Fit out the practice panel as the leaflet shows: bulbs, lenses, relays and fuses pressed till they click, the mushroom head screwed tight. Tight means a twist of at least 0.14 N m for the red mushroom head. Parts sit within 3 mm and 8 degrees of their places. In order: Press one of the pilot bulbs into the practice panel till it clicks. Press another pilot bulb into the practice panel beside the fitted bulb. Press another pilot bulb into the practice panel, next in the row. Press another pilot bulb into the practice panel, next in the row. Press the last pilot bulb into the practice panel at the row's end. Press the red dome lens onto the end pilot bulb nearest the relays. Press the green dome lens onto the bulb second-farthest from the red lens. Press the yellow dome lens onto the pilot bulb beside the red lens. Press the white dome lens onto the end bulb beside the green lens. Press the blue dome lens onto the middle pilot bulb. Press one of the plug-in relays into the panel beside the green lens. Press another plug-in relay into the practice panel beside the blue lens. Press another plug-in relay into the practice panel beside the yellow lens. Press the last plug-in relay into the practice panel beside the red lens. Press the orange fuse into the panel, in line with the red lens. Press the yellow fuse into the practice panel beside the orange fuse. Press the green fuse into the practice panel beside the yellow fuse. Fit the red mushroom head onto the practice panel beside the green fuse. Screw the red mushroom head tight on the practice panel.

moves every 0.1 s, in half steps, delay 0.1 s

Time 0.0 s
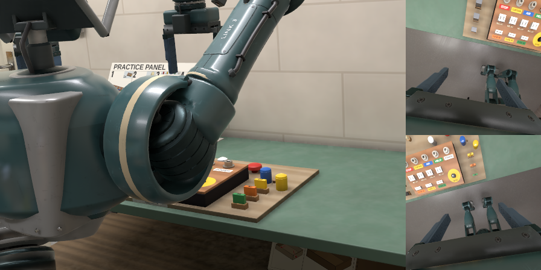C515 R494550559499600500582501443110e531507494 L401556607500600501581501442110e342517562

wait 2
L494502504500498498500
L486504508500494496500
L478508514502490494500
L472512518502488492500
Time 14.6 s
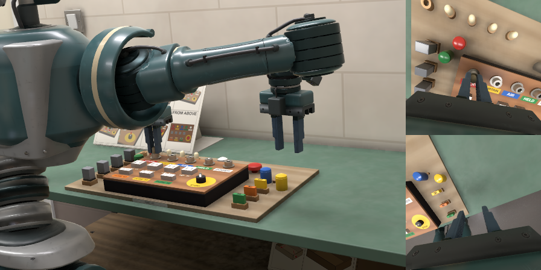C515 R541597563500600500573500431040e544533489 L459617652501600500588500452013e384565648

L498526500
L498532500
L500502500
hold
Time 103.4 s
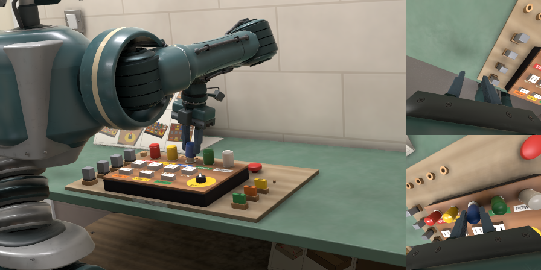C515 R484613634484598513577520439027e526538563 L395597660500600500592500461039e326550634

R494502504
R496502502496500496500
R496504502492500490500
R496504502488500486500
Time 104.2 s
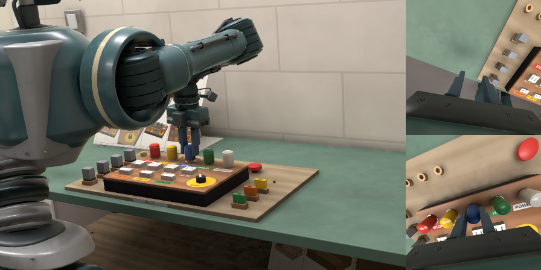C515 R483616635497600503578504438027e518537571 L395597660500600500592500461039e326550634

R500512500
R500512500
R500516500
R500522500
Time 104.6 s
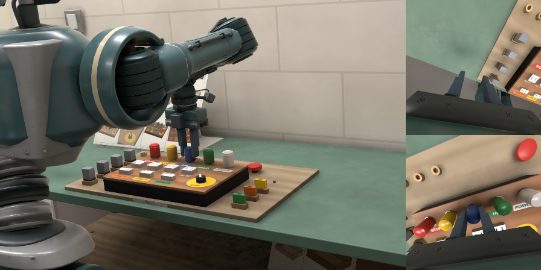C515 R483617635500600501578501438027e516537572 L395597660500600500592500461039e326550634

R500526500
R500502502
R500502500
hold
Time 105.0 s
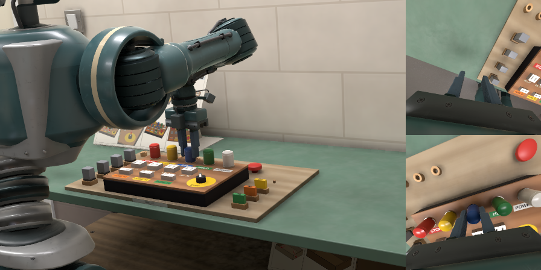C515 R483617635500600501578501438027e516537572 L395597660500600500592500461039e326550634

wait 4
R500500500
R500498500
hold
hold
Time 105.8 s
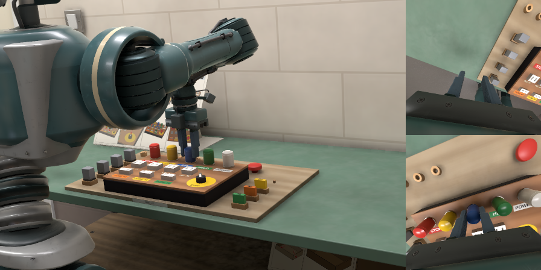C515 R483617635500600501578501438027e516537572 L395597660500600500592500461039e326550634

R500498500500500500511 L508506490500502500500
R500494500 L516516480500504500500
R500480500 L528532466500508500500
R500464500 L535548454500510500500
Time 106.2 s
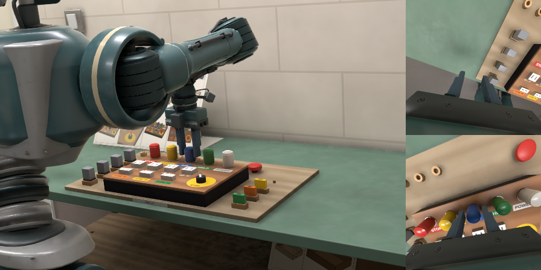C515 R483616635500600501578501438038e516537572 L398599657500600500591500459039e326550634

R500444498 L543558445500512500500
R504432494 L545560441500512500500
R518438480 L545556441500512500500
R533452460500502500500 L543550445500512498500
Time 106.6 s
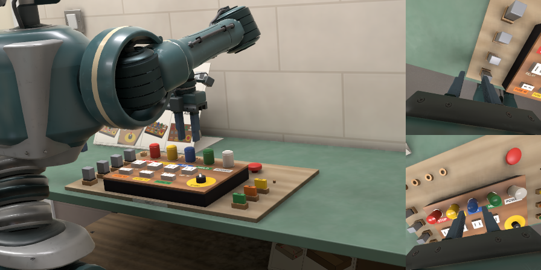C515 R484604634500600502578501438038e518531570 L407611646500600500587500451039e332556637

R549466439 L533536460500510498500
R559474425498502500500 L522522472500506500500
R565482417498504500500e559476417 L512510486500504500500
R567488415e555480411
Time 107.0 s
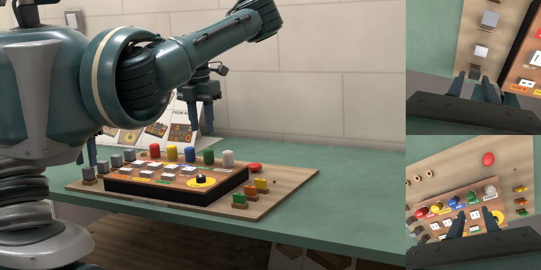C515 R495597621500600502577501437038e528525558 L413618638500600500584500446039e338562640

R569490413498504500500e551490407
R567494415e545498405
R569498415498502500500e539502401
R569500415498502502500e533508400
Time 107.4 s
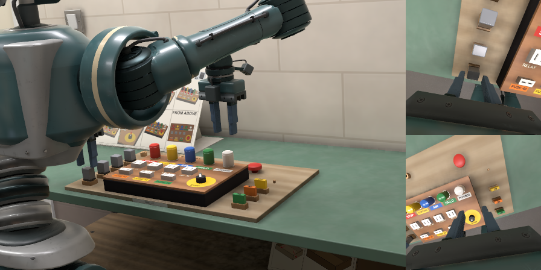C515 R508595605500600502576501435038e539522538 L413619638500600500584500445039e339562640

R567500415498504502500e527512396
R567502415e519516398
R567502415500502500500e511520396
R567504415500504498500
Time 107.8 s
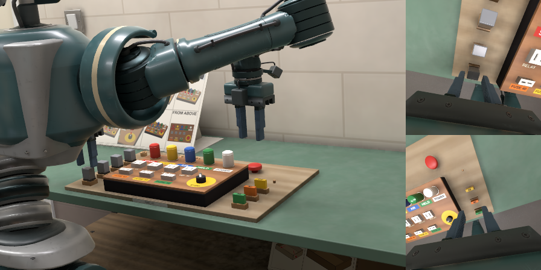C515 R524595584499600501574502433038e545525516 L413618638500600500584500445039e339562640

R565504417498504500500 L500500498
R561504425498502500500
R547506441
R531506462
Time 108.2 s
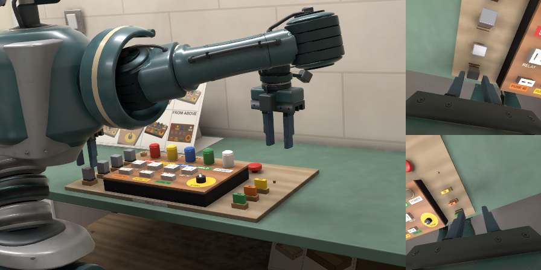C515 R538596567499600502573502432038e545531494 L413618637500600500584500445039e339562640

R516504482498502500500
hold
R500500500
hold
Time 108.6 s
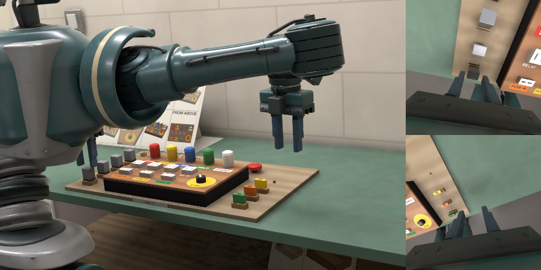C515 R541596564499600501572501431038e544534489 L413619638500600500584500445039e339562640

L500502500
L500510502
L500522504
L500528502
L500528502
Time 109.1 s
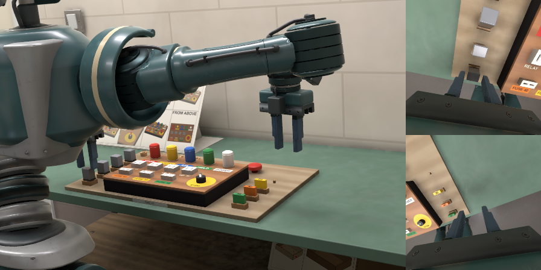C515 R541596564499600501572501431038e544533489 L413621638500600500584500445039e339563640

L500520500
L500510500
hold
hold
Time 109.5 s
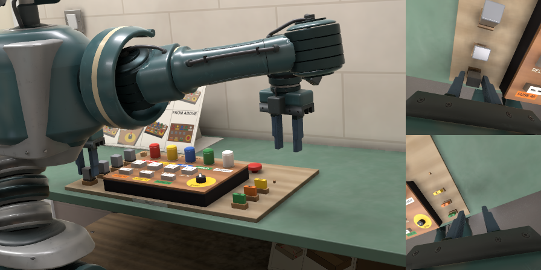C515 R541596564499600501572501431038e544533489 L413625638500600500584500445039e339565639

L500500500500500500493
hold
L500500500500500500493
L500500500500500500493
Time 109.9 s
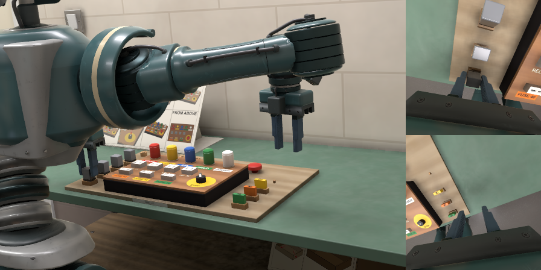C515 R541596564499600501572501431038e544533489 L413625638500600500584500445032e339565639

L500500500500500500493
hold
L500498500500500500493
L500482500
L500462500
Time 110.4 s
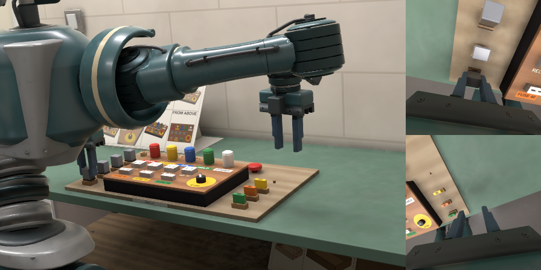C515 R541596564499600501572501431038e544533489 L413625638500600500584500445027e339565639

L506448500
L516442496e516482514
L544448485e546492525
L572460475
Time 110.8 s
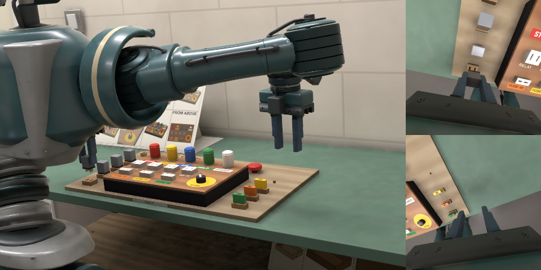C515 R541596564499600501572501431038e544533489 L415615638500600500584500445027e340562641

L590474469
L600482465
L604490463
L606496463
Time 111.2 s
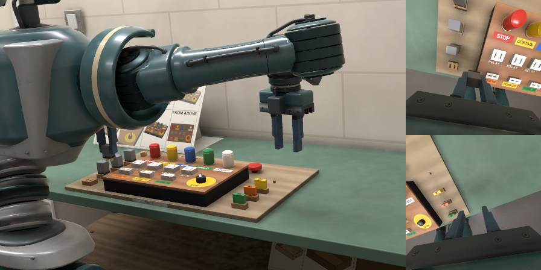C515 R541596564499600501572501431038e544533489 L433609631500600499584500445027e360564647

L606500463
L606500463
L606502465502500498500e610496483
L604504465
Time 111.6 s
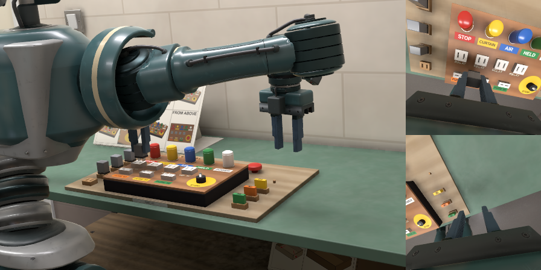C515 R541596564499600501572501431038e544533489 L455608623499600499584500445027e386567647

L602506465
L594510467
L572510475
L546510485
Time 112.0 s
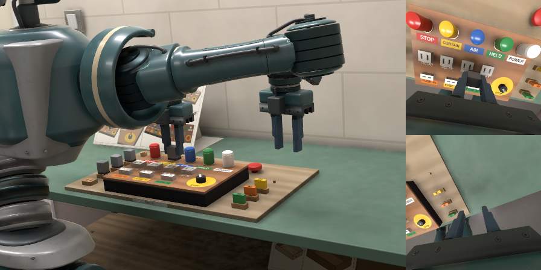C515 R541596564499600501572501431038e544533489 L477610616499600500584500445027e408566640

L524506496
hold
L502500500
hold
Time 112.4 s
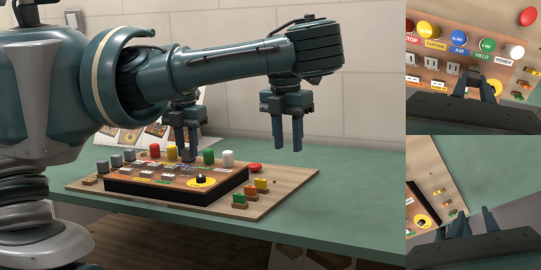C515 R541596564499600501572501431038e544533489 L483611614500600500584500445027e413566637

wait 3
L500502500
L500506498
L500510496
L500510498
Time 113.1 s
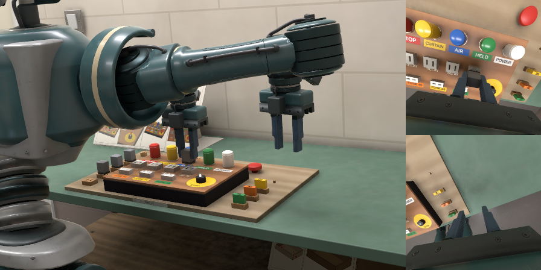C515 R541596564499600501572501431038e544533489 L484612613500600500584500445027e413567637

L500512500
L500512500
L500512500
L500516500
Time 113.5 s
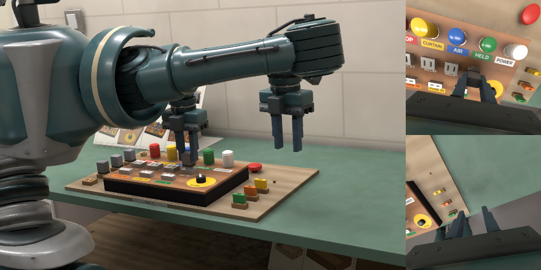C515 R541596564499600501572501431038e544533489 L484613613500600500584500445027e413568636

L500518500
L500520500
L500524500
L500528500
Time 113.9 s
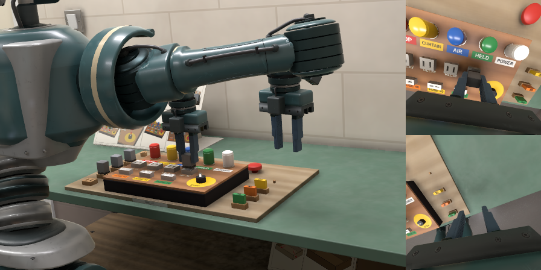C515 R541596564499600501572501431038e544533489 L484614613500600500584500445027e413568636

L500530500
L500530498
L502502500
L500500500
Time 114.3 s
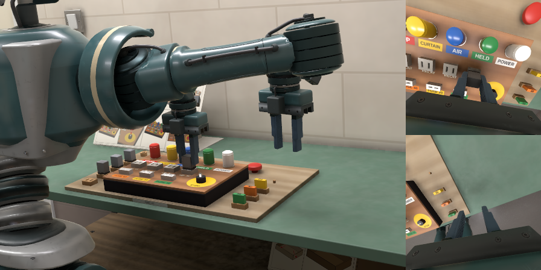C515 R540596564500600501572501431038e544533489 L484615613501600500584500445027e413569636

hold
hold
R500500500
hold
L500500498
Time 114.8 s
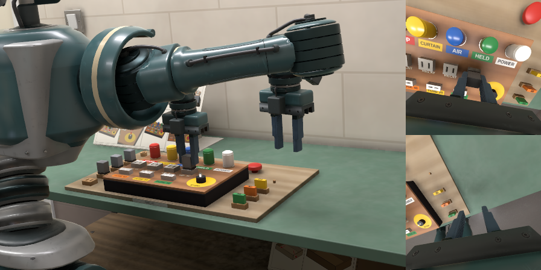C515 R541596564499600501572501431038e544533489 L484615613500600500584500445027e413569636

L500498498
L500496498
hold
hold
L500500500
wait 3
L500500500500500500511
hold
hold
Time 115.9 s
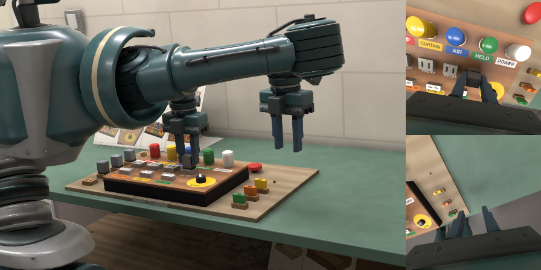C515 R541596564499600501572501431038e544533489 L484615613500600500584500445035e413569636

hold
L500494500
L500476498
L500458498
